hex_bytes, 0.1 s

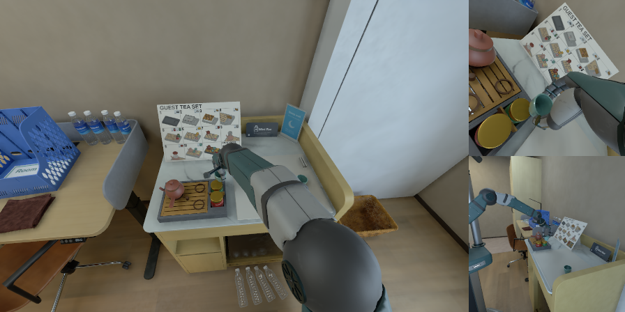R -58 567 470, 2 100 1, -37 0 93, 44, tips 15 17 124, 24 76 125, 7 76 125. Base. Head 60 45. Camera 695, 0 70 71, 100 0 0

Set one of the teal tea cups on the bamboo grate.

90E85781F8067EC79BB19800800800800800800800800800800800800800800
